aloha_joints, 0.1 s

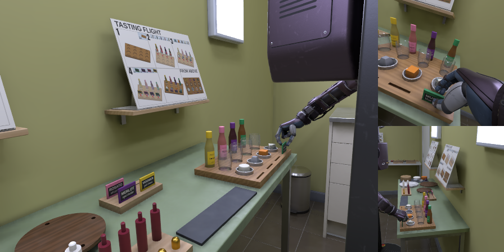R joints 39 64 -67 54 143 -50 -63, 451 -389 912, -12 40 -91, 92 38 4, 15, tips 12 25 104, 20 52 105, 6 53 105, -8 35 48, -18 35 44. Torso joints 813. Base. Camera -220 428 1178, 86 -47 -18, -48 -87 -4
[0.674, 1.110, -1.173, 0.948, 2.499, -0.867, -1.095, 0.19, 0.012, 0.025, 0.104, 0.020, 0.052, 0.105, 0.006, 0.053, 0.105, -0.008, 0.035, 0.048, -0.018, 0.035, 0.044, 0.813, 0.000, 0.000, 0.000]

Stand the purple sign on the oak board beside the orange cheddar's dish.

[0.701, 1.150, -1.172, 0.996, 2.475, -0.877, -1.047, 0.22, 0.012, 0.025, 0.104, 0.020, 0.055, 0.105, 0.006, 0.055, 0.105, -0.008, 0.034, 0.051, -0.018, 0.034, 0.049, 0.813, 0.000, 0.000, 0.000]
